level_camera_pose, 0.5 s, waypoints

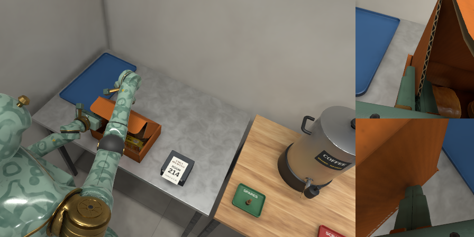R -162 971 760, -27 94 22, -54 -33 77, 0. L -249 1003 728, 42 35 84, 90 -2 -44, 3. Base. Camera 1144, 9 81 57, 99 -11 0
R459743440473594522446467577000 L438751432542535584590498456003 B500500500

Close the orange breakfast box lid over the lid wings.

R459744440473594522447466577004 L438751432541535584590499457030
